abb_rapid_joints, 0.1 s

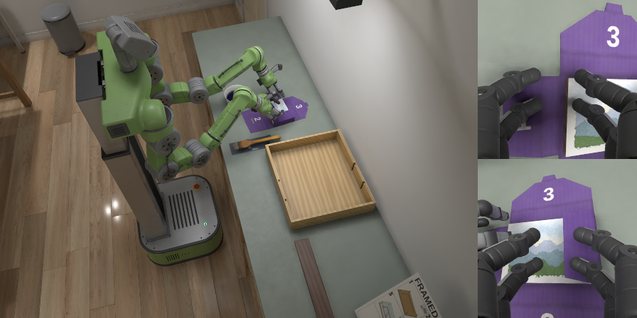R joints -27 -13 71 66 145 95 -94, 603 32 64, 67 21 -71, 8 -97 -21, 34, tips 18 -25 147, 18 25 146, -18 21 146, -18 -25 147. L joints 1 5 64 52 53 -119 140, 647 156 29, 40 -20 -90, 7 -97 25, 34, tips 18 25 147, 18 -25 147, -18 -24 146, -18 25 146. Torso joints 539. Base. Camera 197 -1199 1429, 10 59 -80, 97 -25 -7
T_ROB_R: MoveAbsJ [-26.6,-13.4,71.0,66.4,144.5,95.3,-93.5], vmax, fine, tool0;
T_ROB_R: g_MoveTo 33.6;
T_ROB_R: Set_thumb [18.4,-25.0,146.6];
T_ROB_R: Set_index [18.4,24.6,146.3];
T_ROB_R: Set_middle [-18.4,21.4,146.1];
T_ROB_R: Set_ring [-18.4,-24.8,146.5];
T_ROB_L: MoveAbsJ [1.1,5.2,63.8,51.5,52.6,-119.1,140.2], vmax, fine, tool0;
T_ROB_L: g_MoveTo 33.9;
T_ROB_L: Set_thumb [18.4,24.8,146.6];
T_ROB_L: Set_index [18.4,-25.1,146.5];
T_ROB_L: Set_middle [-18.4,-24.4,146.3];
T_ROB_L: Set_ring [-18.4,25.4,146.4];
Set_torso [539.2];
Set_base [0.0,0.0,0.0];

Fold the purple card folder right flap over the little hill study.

T_ROB_R: MoveAbsJ [-27.3,-14.6,70.1,67.5,144.6,93.5,-92.2], vmax, fine, tool0;
T_ROB_R: g_MoveTo 33.4;
T_ROB_R: Set_thumb [18.4,-24.6,146.7];
T_ROB_R: Set_index [18.4,24.9,146.4];
T_ROB_R: Set_middle [-18.4,22.5,146.1];
T_ROB_R: Set_ring [-18.4,-25.1,146.6];
T_ROB_L: MoveAbsJ [0.9,5.1,63.1,51.6,51.9,-118.4,139.9], vmax, fine, tool0;
T_ROB_L: g_MoveTo 34.3;
T_ROB_L: Set_thumb [18.4,24.9,146.6];
T_ROB_L: Set_index [18.4,-25.4,146.6];
T_ROB_L: Set_middle [-18.4,-28.4,147.8];
T_ROB_L: Set_ring [-18.4,26.8,147.7];
Set_base [0.0,-0.1,0.0];
